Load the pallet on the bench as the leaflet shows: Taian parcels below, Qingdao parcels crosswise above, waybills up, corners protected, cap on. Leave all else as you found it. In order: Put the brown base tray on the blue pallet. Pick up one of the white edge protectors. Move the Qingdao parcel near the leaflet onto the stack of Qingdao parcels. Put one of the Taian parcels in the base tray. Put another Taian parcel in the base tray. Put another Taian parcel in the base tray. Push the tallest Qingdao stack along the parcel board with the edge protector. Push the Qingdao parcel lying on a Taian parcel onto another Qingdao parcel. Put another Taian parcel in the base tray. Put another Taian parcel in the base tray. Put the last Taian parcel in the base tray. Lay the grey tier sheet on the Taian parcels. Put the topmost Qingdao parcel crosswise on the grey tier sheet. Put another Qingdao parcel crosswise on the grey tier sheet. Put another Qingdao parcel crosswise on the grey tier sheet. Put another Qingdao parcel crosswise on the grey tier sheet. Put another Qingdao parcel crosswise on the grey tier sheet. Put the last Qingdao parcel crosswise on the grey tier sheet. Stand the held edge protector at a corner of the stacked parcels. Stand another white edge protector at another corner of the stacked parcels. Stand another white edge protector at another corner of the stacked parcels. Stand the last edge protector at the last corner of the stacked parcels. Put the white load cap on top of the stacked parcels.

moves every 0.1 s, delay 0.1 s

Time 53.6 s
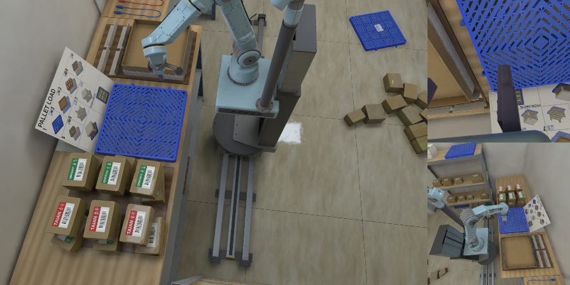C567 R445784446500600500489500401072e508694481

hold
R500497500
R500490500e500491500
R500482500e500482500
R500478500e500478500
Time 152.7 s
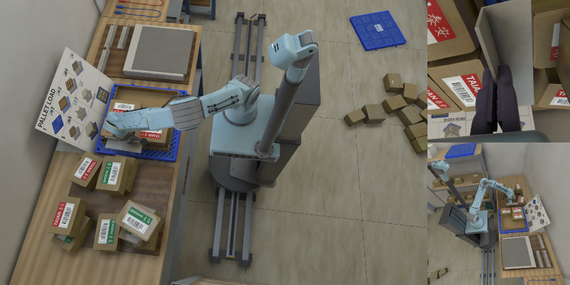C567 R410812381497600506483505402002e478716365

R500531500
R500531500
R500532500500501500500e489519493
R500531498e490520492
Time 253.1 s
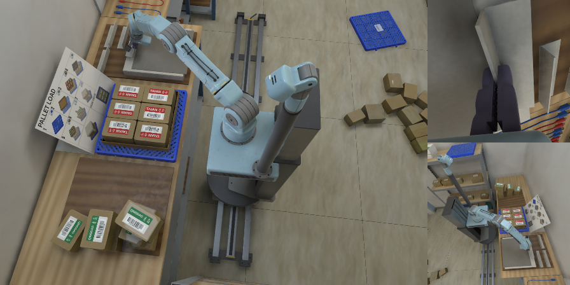C567 R396830527471596503405471511002e461747471

R500501500
hold
hold
R502500500
R505499500
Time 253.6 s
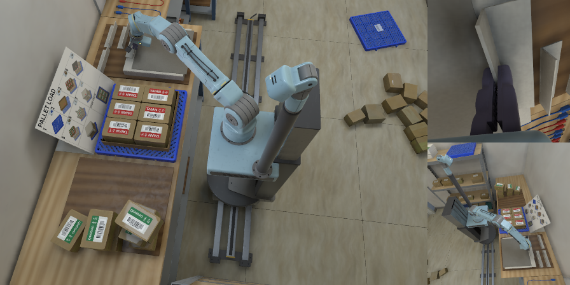C567 R396831527471596503405470511002e461748471

R512499499
R517499498499500500500
R519499498
R517500498
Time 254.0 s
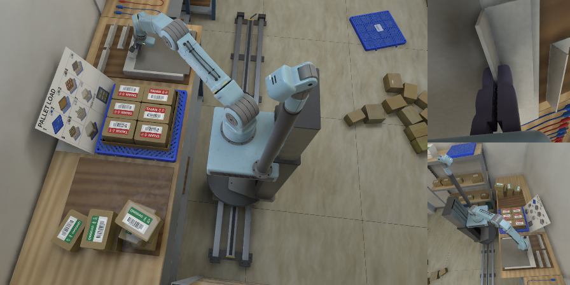C567 R401830527471596503405470511002e463743471

R511500498
R506498499
R508486500500500499500
R517475500
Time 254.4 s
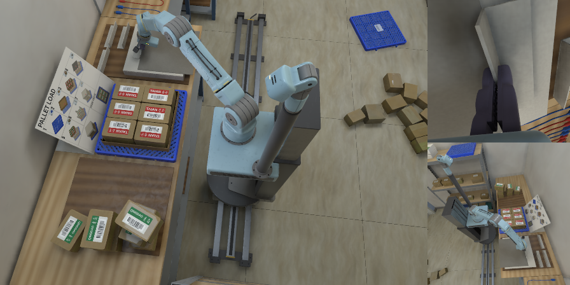C567 R406829526471596502405471511002e466739472

R538480499500500498500
R558493498499500496500
R568499497499500496500
R570499497500500496500
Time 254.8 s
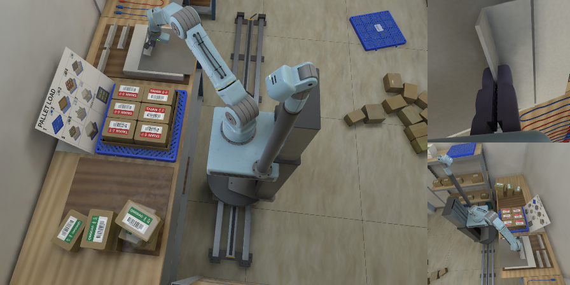C567 R425823525474597502404474511002e474726471

R569499496500500496500
R568500496499500495500
R568500497499500495500
R568500498499500496500
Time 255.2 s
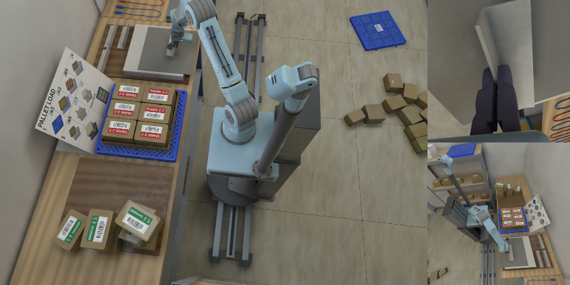C567 R455822524480598502403480512002e489715472

R569499497499500496500
R568499497499500496500
R564499497500500496500
R555500498500500497500
